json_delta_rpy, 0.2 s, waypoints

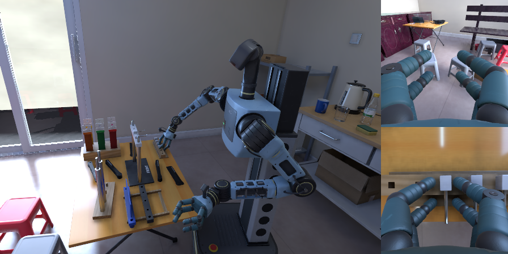R 429 -512 497, 46 12 -88, 27 -96 0, 24, tips 19 -20 131, 19 20 131, -19 20 131, -19 -20 131. L 336 354 687, 78 62 -7, 62 -78 0, 35, tips 19 26 131, 19 -26 131, -19 -26 131, -19 26 131. Base. Camera 390 944 1303, -10 -91 -40, -99 8 6

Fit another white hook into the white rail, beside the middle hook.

{"right": {"position": {"x": 0.0, "y": 0.1, "z": -0.8}, "rotation": {"roll": 0.0, "pitch": 0.1, "yaw": 0.0}, "grip": 0.13, "thumb": {"thumb_x": 0.0, "thumb_y": 5.0, "thumb_z": 0.0}, "index": {"index_x": 0.0, "index_y": -5.0, "index_z": 0.0}, "middle": {"middle_x": 0.0, "middle_y": -5.0, "middle_z": 0.0}, "ring": {"ring_x": 0.0, "ring_y": 5.0, "ring_z": 0.0}}, "left": {"position": {"x": 0.2, "y": -0.2, "z": 0.0}, "rotation": {"roll": -0.1, "pitch": 0.0, "yaw": 0.0}, "index": {"index_x": 0.0, "index_y": -0.3, "index_z": -0.1}, "middle": {"middle_x": 0.0, "middle_y": -0.1, "middle_z": -0.1}, "ring": {"ring_x": 0.0, "ring_y": 0.1, "ring_z": -0.1}}, "base": {"forward": -0.2, "left": 0.0, "turn_left": 0.0}}
